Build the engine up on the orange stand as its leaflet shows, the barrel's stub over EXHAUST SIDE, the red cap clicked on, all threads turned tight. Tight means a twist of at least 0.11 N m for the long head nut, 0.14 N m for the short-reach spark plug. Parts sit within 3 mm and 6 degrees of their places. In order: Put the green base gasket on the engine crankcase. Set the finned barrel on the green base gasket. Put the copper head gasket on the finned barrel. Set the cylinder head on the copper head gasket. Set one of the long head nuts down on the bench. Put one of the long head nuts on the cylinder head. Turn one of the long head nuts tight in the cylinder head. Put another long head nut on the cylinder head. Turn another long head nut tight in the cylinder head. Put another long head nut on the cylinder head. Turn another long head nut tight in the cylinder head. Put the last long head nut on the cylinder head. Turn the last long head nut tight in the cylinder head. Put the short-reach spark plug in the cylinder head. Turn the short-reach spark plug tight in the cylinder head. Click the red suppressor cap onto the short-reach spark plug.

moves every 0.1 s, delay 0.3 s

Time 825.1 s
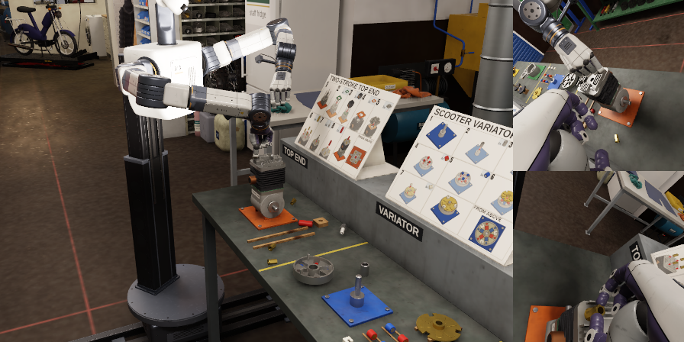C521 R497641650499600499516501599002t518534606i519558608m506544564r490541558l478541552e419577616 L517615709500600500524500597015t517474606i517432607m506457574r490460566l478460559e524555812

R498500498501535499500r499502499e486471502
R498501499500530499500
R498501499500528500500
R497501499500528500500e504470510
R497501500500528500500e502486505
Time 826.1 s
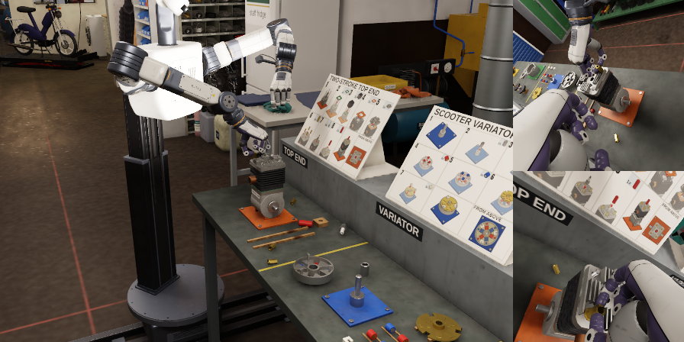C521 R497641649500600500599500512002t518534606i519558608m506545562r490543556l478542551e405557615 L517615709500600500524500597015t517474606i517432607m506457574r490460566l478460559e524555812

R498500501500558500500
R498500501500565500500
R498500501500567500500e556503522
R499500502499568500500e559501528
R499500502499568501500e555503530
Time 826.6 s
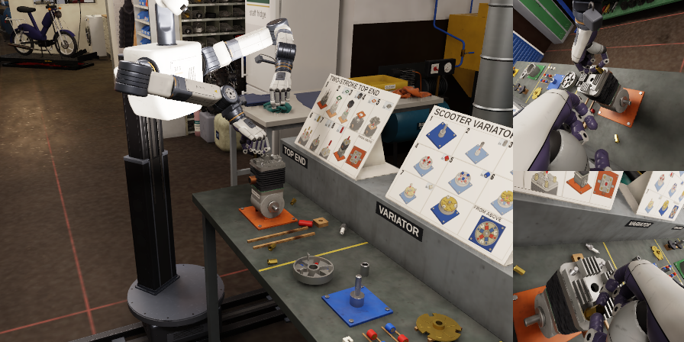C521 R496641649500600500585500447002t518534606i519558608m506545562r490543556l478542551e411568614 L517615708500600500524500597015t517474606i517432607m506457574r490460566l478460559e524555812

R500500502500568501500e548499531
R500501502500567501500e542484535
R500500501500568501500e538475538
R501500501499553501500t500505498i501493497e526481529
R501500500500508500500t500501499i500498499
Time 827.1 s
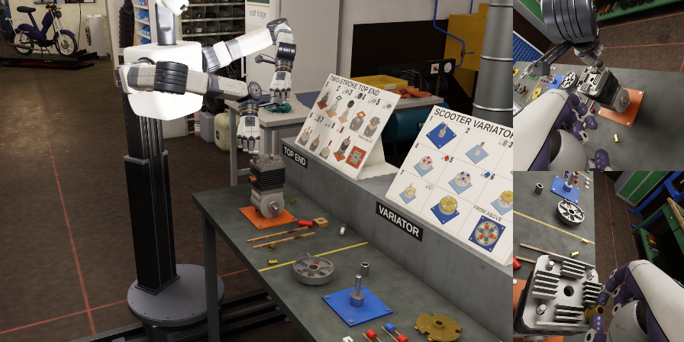C521 R496642649500600501491501400003t518534606i519558608m506545562r490543556l478542551e436569626 L517615709500600500524500597015t517474606i517432607m506457574r490460566l478460559e524555812

R500500499500464500500t500498500i500501500e489485495
R500500498500438499500t500496501i500503499
R499500498500433500500t500494501i500507499m500500501r500499501l500500501e468482480
R499500499500433500500t499493502i499507500m500499505r500498504l501498503e461484476
R500499499500432500500t499496500m500498507r500499503l501497504
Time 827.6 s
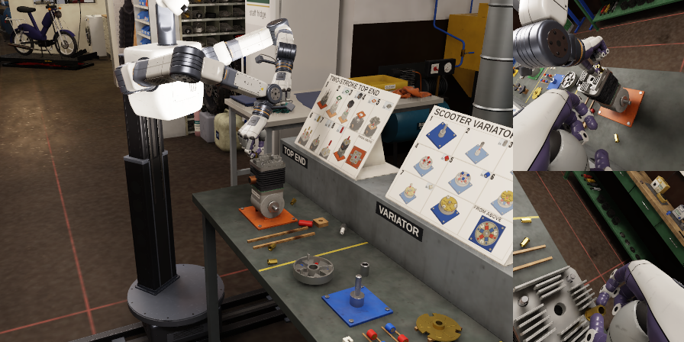C521 R496642650500600500449500414003t518534606i519558608m506545562r490543556l478542551e444560635 L517615709500600500524500597015t517474606i517432607m506457574r490460566l478460559e524555812

R500500500500432500500t500500499i499501500m500498508r500499506l500499504e445505466
R500500499500434500500t500502499m500500506l500500503
R500500499501437499500m500501505r500500502l500500503
R501499499501440499500r500500502e453504482
R500500500501451499500r500500502
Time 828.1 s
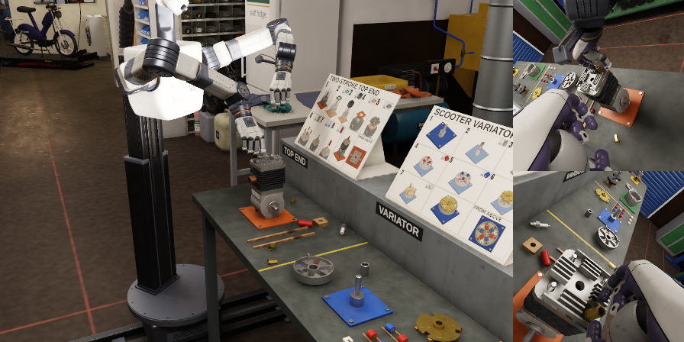C521 R496642649499600500555500417013t517526607i518566608m506543569r490541560l478540555e425555623 L517615709500600500524500597015t517474606i517432607m506457574r490460566l478460559e524555812

R501499500501462499500l501500502
R501500500501470499500r500500502e491492501
R502500499501472499500
R501500499500472500500r500499501e497502499
R501499499500472500500r500499501e492522491
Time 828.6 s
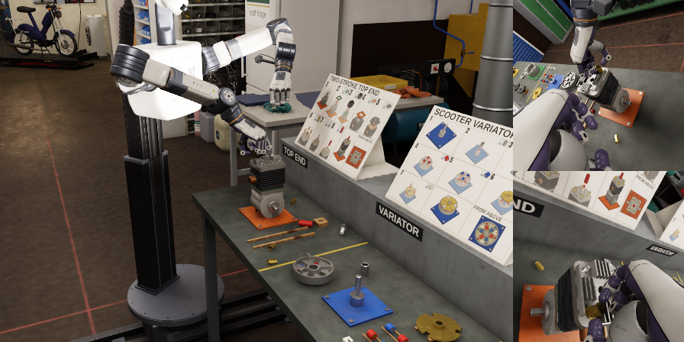C521 R496642649499600500600501491012t517528606i518566607m506544574r490541564l478539558e406557615 L517615708500600500524500597015t517474606i517432607m506457574r490460566l478460559e524555812

R500500499500471500500e490539487
R500500499500471499500e491544488
R500500500500470499500e498544492
R501500501500465500500e507545496
R501501501500456500500e518548500 Le501502500
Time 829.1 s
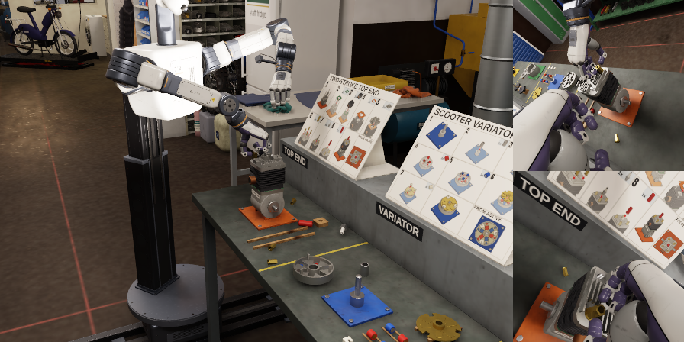C521 R497641649500600500593501537012t517528606i518566607m506544574r490540566l479540559e403562613 L517615709500600500524500597015t517474606i517432607m506457574r490460566l478460559e524555812

R501501501500447500500
R501500500500439500500
R501500501500435500500
R501500502500433500500e561505525
R501500503500433501500t500505500i500495500e560494530
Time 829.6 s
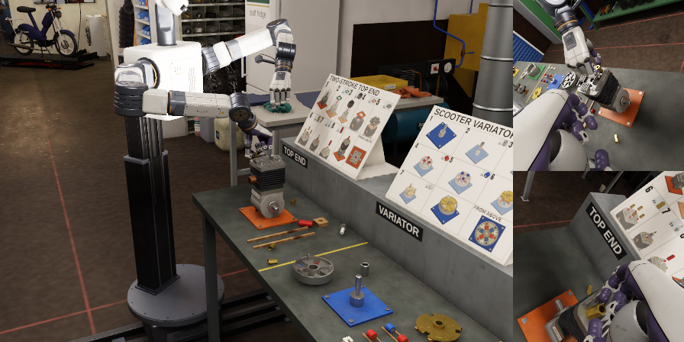C521 R497642649500600500552500586012t517528606i518566607m506544574r490540566l479540559e408583612 L517615708500600500524500597015t517474606i517432607m506457574r490460566l478460559e524556813

R501499502499432501500
R500499501498432500500e547488531
R499500501498432500500t500502500i500495500e539481529 Le498500500
R499499500498438500500t500499500e529471525
R500498500498460501500t500497500i501495500
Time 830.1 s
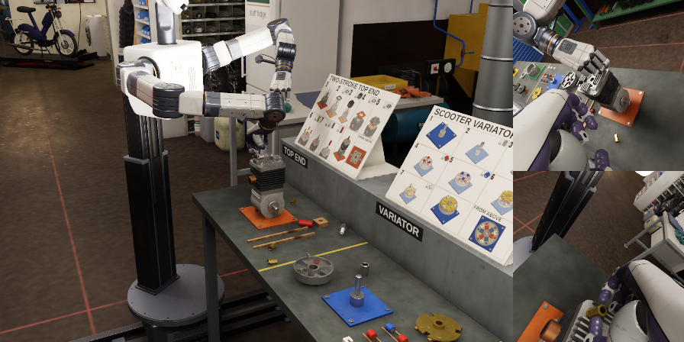C521 R497642650500600501448499585007t517531607i518562608m506544574r490540566l479540559e434585623 L517615708500600500524500597015t517474606i517432607m506457574r490460566l478460559e525555812

Rt500500499i500498499
R500499498499497500500t501505498i501495497m500500498r500501498l500500498
Rt501509496i501493495m500500497r500500497
Rt501507497i501494496m500500497l501500497
R501500499499516500500i502493496m500500497r500500497e497499497
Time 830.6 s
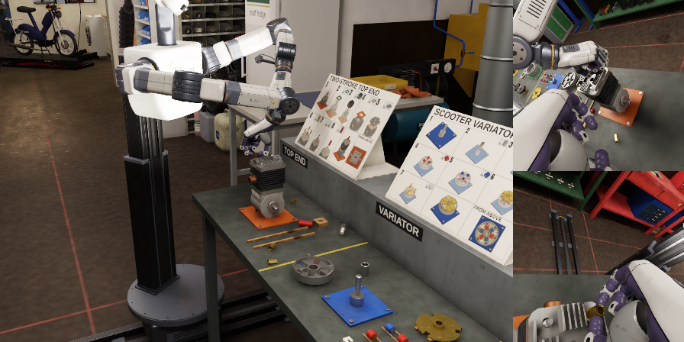C521 R496642651500600501402499521005t517531606i518558608m506544574r490540566l479540559e446578633 L517615709500600500524500597015t517474606i517432607m506457574r490460566l478460559e524555812

R501501498499540500500t501506497i502492495m500500497r500500497l501501498
R501501498499559500500t501508496i502490495m500500497l500500498e475505479
R501501497500566500500m500500497r500500497l500500498
R501501496500568500500m500500497l500500498e455500469
R500501496500568499500e449496468
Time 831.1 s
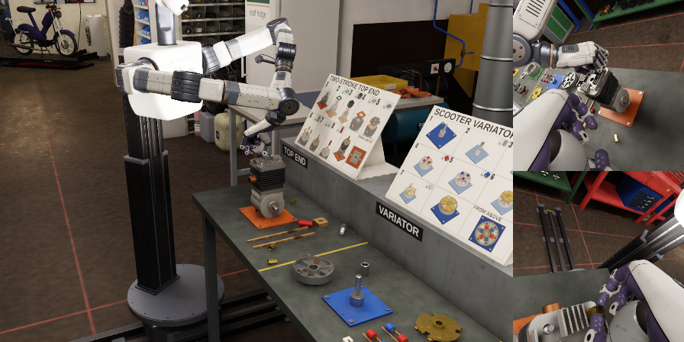C521 R497642651500600500409500542002t518534606i519558608m506544570r490540562l479540556e444578631 L517615709500600500524500597015t517474606i517432607m506457574r490460566l478460559e524555812

R500501496500568499500t500508497m500500497r500501497l500501498e443492470
R499501496500568499500e441491474
R498501496501565499500e444488480
R498501497501560499500m500501498r500501499l500501499e454483487
R498501498501553499500
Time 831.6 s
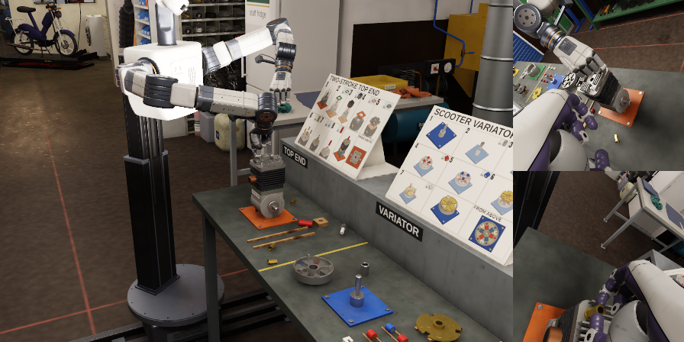C521 R497642650500600499496501600002t518534606i519558608m506544565r490540559l479540553e424578618 L517615709500600500524500597015t517474606i517432607m506457574r490460566l478460559e524555812

R498501498500544500500
R498501498500535500500r499501499l500500499e489470503
R498501499500531500500
R498501499500530500500e501469508
R497501499500530500500e499484504
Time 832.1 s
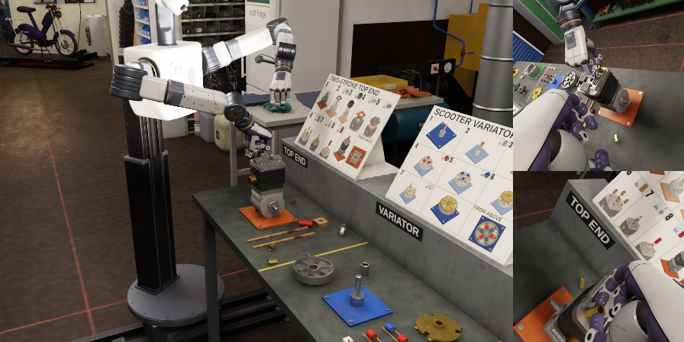C521 R497642649500600500578500562002t518535606i519559608m506545563r490542557l478542551e405569612 L517615709500600500524500597015t517474606i517432607m506457574r490460566l478460559e524555812

R497501500500530500500e497502499
R498501500500530500500e496518494
R498501500500531500500e498525493
R498501500500534500500e505530495
R498501500500544500500
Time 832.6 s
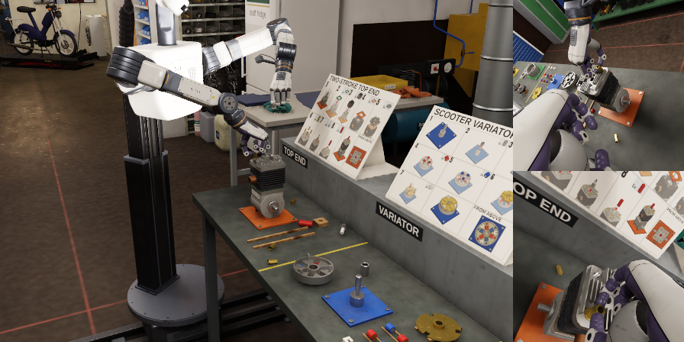C521 R497642649500600500599500517002t518535606i519558608m506545562r490542556l478542551e404559614 L517615709500600500524500597015t517474606i517432607m506457574r490460566l478460559e524555812

R498501501500555500500
R498501501499562500500
R498501501499565500500e556503520
R499501501500567501500e560500527
R499500501500568501500e556502529
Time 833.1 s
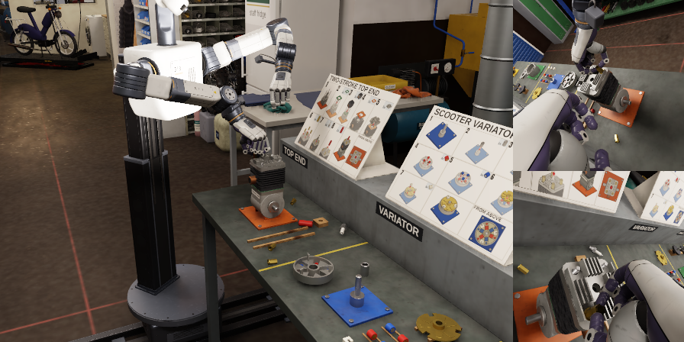C521 R496642649500600501588500452002t518535606i519558608m506545562r490542556l478542551e409570613 L517615708500600500524500597015t517474606i517432607m506457574r490460566l478460559e524555812

R500501502500567501500e550498531
R500501502499568501500e546485536
R500501502500568501500e539473538
R501500501500562501500t501507497i501492496r500501500e530477533
R501500500500522500500t500503499i500497499
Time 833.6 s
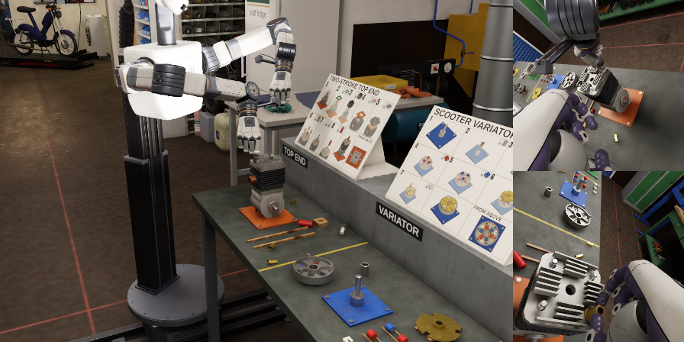C521 R496642649501600501498501400003t518534606i519558608m506545562r490542556l478542551e434570625 L517615709500600500524500597015t517474606i517432607m506457574r490460566l478460559e524555812

R501500499500475500500t500499500i500501500r500499500e494484500
R500500498500443500500t500496501i500503499r500499500
R499500499500434500500t500494501i500505499e471480482
R499500499500433500500t499493500i499507499m500499505r500499502l500499501
R500500499500432500500i499505500m500499506r500499506l501498505e456486474
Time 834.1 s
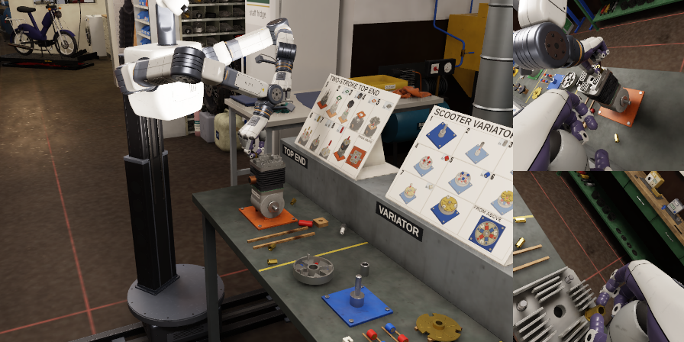C521 R496642650500600500444500417003t517534606i518558608m506545562r490543556l478542551e445561635 L517615709500600500524500597015t517474606i517432607m506457574r490460566l478460559e524555812

R500500499500432500500t500500499m500500506r500499505l501499504e447501467
R500500499500432500500m500500506l501499506
R499500499501436500500m500500505r500500502
R500500499501438499500t500501500m500499504r500500502l500499504
R500499500501448499500r500500502l500500502e463502488
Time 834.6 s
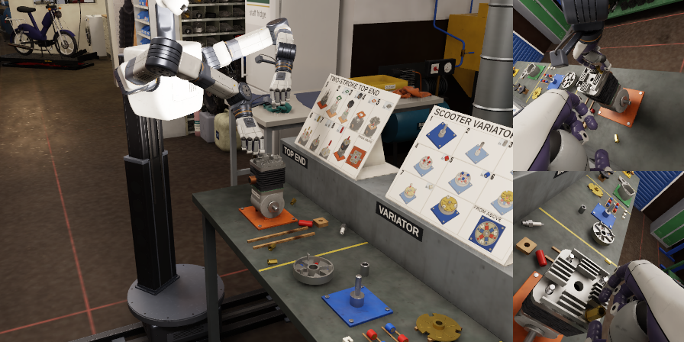C521 R496642649500600500549500413014t517526606i518566607m506544568r490541561l478540554e427555624 L517615709500600500524500597015t517474606i517432607m506457574r490460566l478460559e524555812

R501499500500459499500m500500501r500500502
R502499500500468499500m500500501r500500502
R501500500501472499500r500500502
R501500499501473500500
R501500498500473500500e495512495
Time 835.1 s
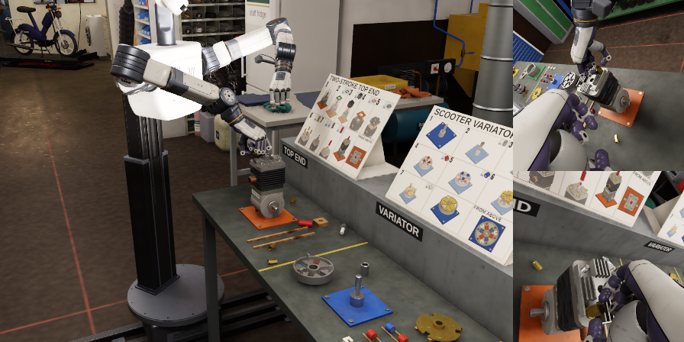C521 R496642649499600499599501488011t517528606i518566608m506543573r490541564l478539559e407557616 L517615708500600500524500597015t517474606i517432607m506457574r490460566l478460559e524555812

R502500499500472500500e491531489
R500501500500471500500e491544487
R500500500501470499500e494544490
R500500500501468499500e502544494
R501500500500460500500e512548498
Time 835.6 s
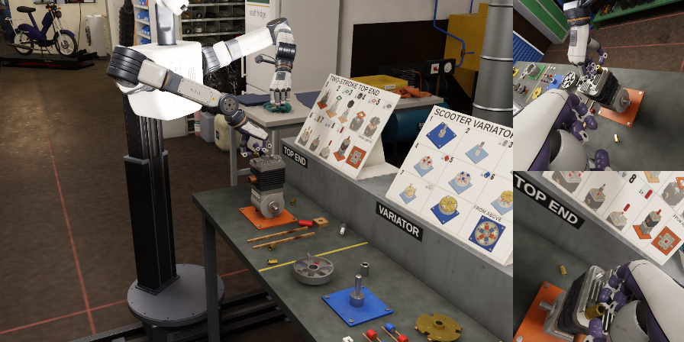C521 R497642649500600499594501533011t517528606i518566608m506543574r490540566l478539559e404560614 L517615709500600500524500597015t517474606i517432607m506457574r490460566l478460559e524555812

R501500501499451500500
R501501501500443500500
R501500501500437500500
R501500502500433500500
R501500502500432500500t500502500i500498500e560499528
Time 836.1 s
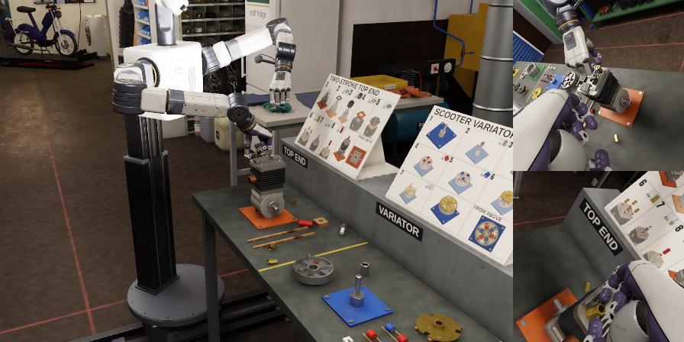C521 R497642649500600500558500581011t517528606i518566608m506543574r490540566l478539559e407582612 L517615708500600500524500597015t517474606i517432607m506457574r490460566l478460559e524555812

R501500502499433501500t500505500i500495500
R500499501498433501500e550488532
R499499501498433500500i500495500e544482531
R500499501499433500500i500495500e535473529
R500499500499450500500t500496500i501495500e524475521
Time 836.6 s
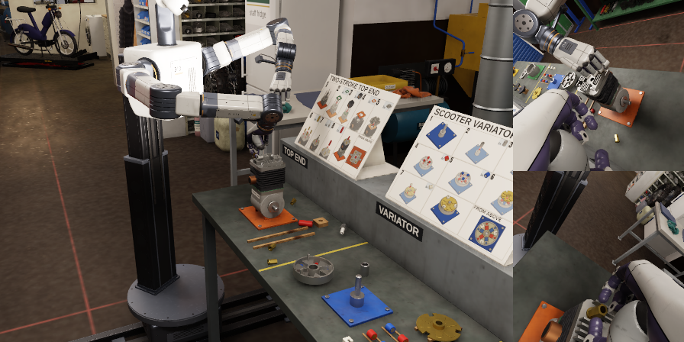C521 R497642650501600501455499589009t517530606i518564608m506543574r490540566l478539559e432586622 L517615708500600500524500597015t517474606i517432607m506457574r490460566l478460559e524555812

R499499500498474501500t500498500i500499500
Rt501502499i501497498m500500499r500500499
Rt501507497i501494496m500500497r500500497l501500497
R501500498t501510496i502491495
Rm500500497r500500497
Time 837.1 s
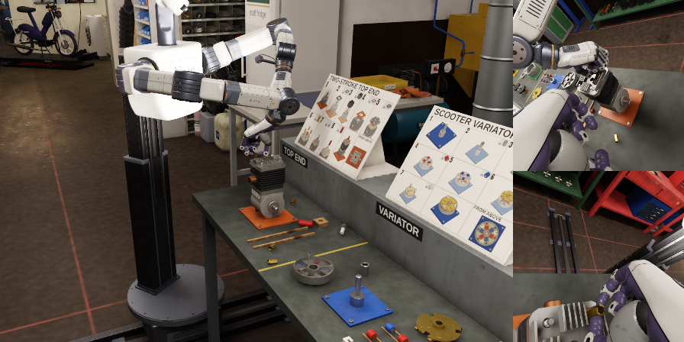C521 R496642651500600501402500522006t517531606i518559608m506543574r490541566l478539559e446577633 L517615709500600500524500597015t517474606i517432607m506457574r490460566l478460559e524555812

R501500499499501500500t501508497m500500497r500500497l501501498
R501500498499517499500i501491496m500500497l501501498
R501501498500540499500m500500497r500500497l500500498e487504487
R501501497500558499500i501490495m500500497l500500498
R501502497500564500500m500500497r500501497l500500498
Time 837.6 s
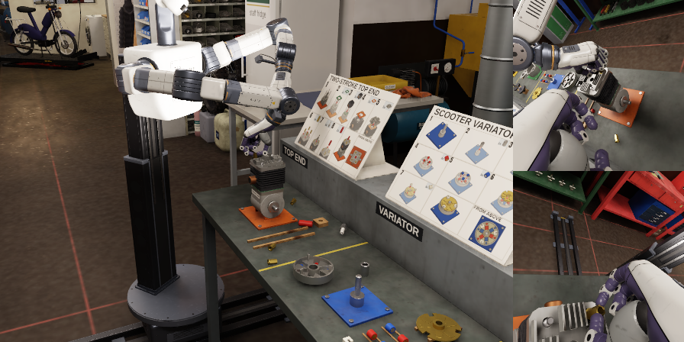C521 R496642650499600500402499521002t518534606i519558608m506543570r490540562l479540556e446577633 L517615709500600500524500597015t517474606i517432607m506457574r490460566l478460559e524555812

R501502497500565500500e457503470
R501501497501565500500m500500497r500501498l500501498
R500501497500566499500e444494470
R500501496500565499500
R499501496500564499500i502491495m500501499r500501499l500501499e446486480
